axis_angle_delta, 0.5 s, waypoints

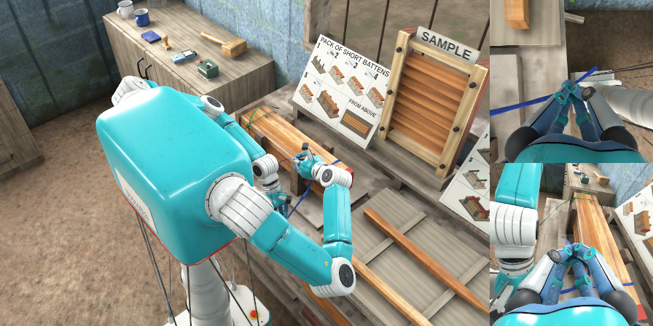R 405 -52 1053, 15 90 -41, 79 -36 -50, 0, tips 0 -4 125, 7 0 126, 0 4 127, -7 0 127. L 293 -107 862, -9 -53 -84, -72 -55 42, 0, tips 0 3 124, 7 0 128, 0 -5 127, -6 0 128. Base. Camera -320 -792 2093, 40 58 -71, 79 -62 -6

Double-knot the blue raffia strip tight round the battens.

right position: -0.9 0.7 -1.8; rotation: -0.31 -0.81 0.49 19.6; thumb: 0.0 1.8 -1.1; index: -2.6 0.0 -1.8; middle: 0.0 -2.8 -1.7; ring: 2.7 0.0 -1.8
left position: -0.1 -0.7 0.1; rotation: -0.50 -0.60 0.63 8.3; thumb: 0.0 -1.7 -1.1; index: -3.1 0.0 -1.9; middle: 0.0 2.9 -1.8; ring: 3.0 0.0 -1.8
